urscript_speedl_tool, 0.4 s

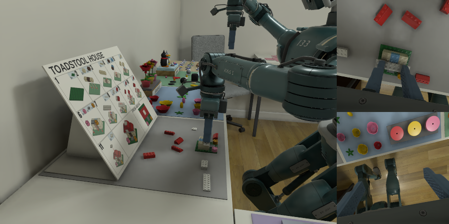R 268 106 1120, 0 100 0, 20 0 98, 110. L 119 323 681, -3 100 -3, 21 3 98, 31. Base. Camera 363, 0 35 94, 100 -1 0

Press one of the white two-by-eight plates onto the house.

speedl(in_tool([0.000, 0.000, 0.000, 0.00, 0.00, 0.00]), a=5) # right
rq_move(0) # right
speedl(in_tool([0.000, 0.000, -0.010, -0.02, 0.00, 0.00]), a=5) # left
rq_move(183) # left
set_base([0.000, 0.000, 0.000])
